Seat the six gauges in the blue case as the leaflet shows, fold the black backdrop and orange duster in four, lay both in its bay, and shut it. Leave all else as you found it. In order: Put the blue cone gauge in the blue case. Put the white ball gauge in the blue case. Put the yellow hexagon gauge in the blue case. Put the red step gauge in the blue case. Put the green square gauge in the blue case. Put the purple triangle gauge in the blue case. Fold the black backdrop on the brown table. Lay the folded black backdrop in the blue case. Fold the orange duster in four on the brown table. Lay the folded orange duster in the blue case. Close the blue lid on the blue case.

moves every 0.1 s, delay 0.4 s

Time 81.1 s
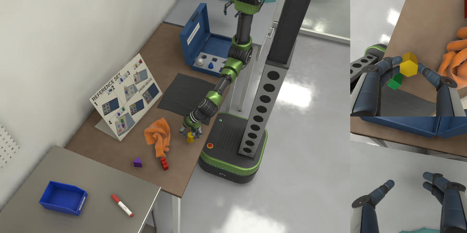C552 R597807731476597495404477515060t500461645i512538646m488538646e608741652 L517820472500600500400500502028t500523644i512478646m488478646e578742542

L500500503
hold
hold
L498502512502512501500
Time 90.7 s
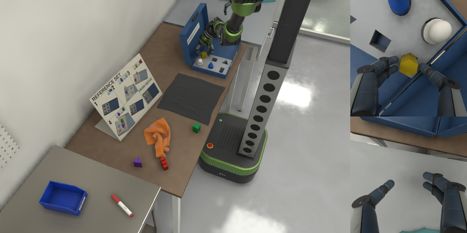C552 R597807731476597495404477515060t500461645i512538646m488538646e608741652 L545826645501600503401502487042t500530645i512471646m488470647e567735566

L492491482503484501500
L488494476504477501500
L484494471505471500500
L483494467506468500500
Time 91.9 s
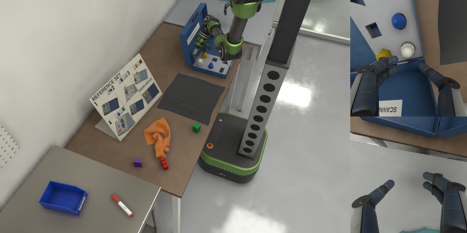C552 R597807731476597495404477515060t500461645i512538646m488538646e608741652 L533814622494599516438509422044t500531646i512470647m488470647e566742544

L486505463506466495500
L487506463506466494500
L487507464505466494500
L488508464505466494500
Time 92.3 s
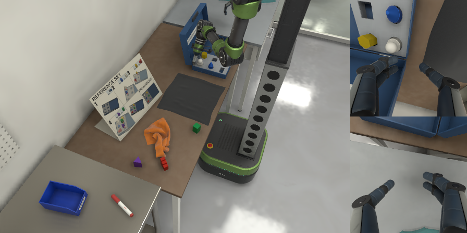C552 R597807731476597495404477515060t500461645i512538646m488538646e608741652 L527814610491597520475518405044t500531646i512470647m488470647e567743536

L488509464504466493500
L489509463504466493500
L489509464504466493500
L489509464504466493500
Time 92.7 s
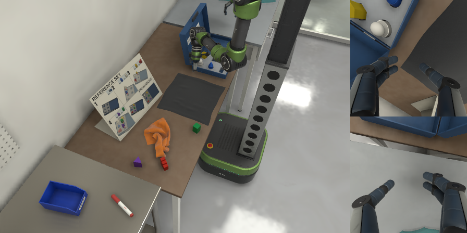C552 R597807731476597495404477515060t500461645i512538646m488538646e608741652 L523816600490597523512524404044t500531646i512470647m488470647e569743530

L489509465503466493500
L490508464503466493500
L490507465502466493500
L490506465502466493500
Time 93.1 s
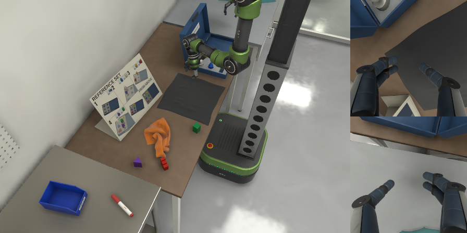C552 R597807731476597495404477515060t500461645i512538646m488538646e608741652 L519820586488596523556526421044t500531646i512470647m488470647e573743525

L490505466502466493500
L491504465502466493500
L491503466501466493500
L491502468501468494500
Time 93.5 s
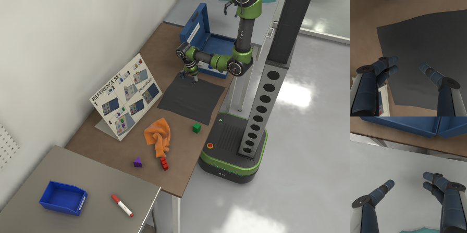C552 R597807731476597495404477515060t500461645i512538646m488538646e608741652 L515823574487597521585522451044t500531646i512470647m488470647e576743524

L494501477500477496500
hold
hold
L500500499
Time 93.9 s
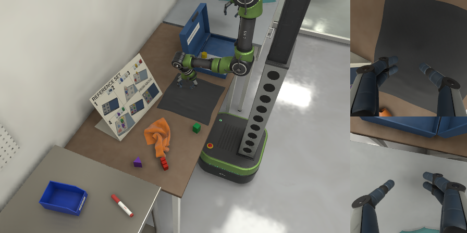C552 R597807731476597495404477515060t500461645i512538646m488538646e608741652 L512824562488598518598514490044t500531646i512470647m488470647e579743525

hold
L500500497500498500500
L497499488501489498500
L494499477501478496500
